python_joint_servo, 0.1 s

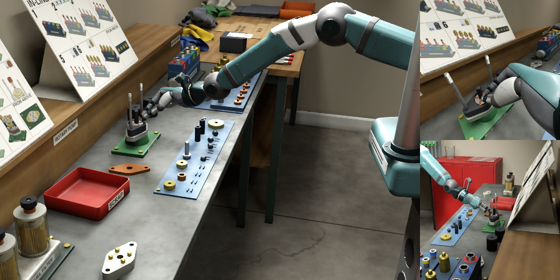R joints -68 68 63 -13 63, 337 780 897, -28 74 -62, 92 38 3, 0, tips 16 37 124, 17 53 126, 6 45 63. Torso joints 637. Base. Camera -1039 507 1472, 90 6 -42, 8 -100 3
arm.servo_j([-1.185, 1.186, 1.095, -0.219, 1.104])
arm.gripper.move(0.000)
arm.move_thumb(0.016, 0.037, 0.124)
arm.move_index(0.017, 0.053, 0.126)
arm.move_middle(0.006, 0.045, 0.063)
torso.move(0.637)
base.move(0.000, 0.000, 0.000)

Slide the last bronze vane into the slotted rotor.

arm.servo_j([-1.182, 1.222, 1.020, -0.181, 1.095])
arm.move_thumb(0.016, 0.048, 0.121)
arm.move_index(0.018, 0.042, 0.122)
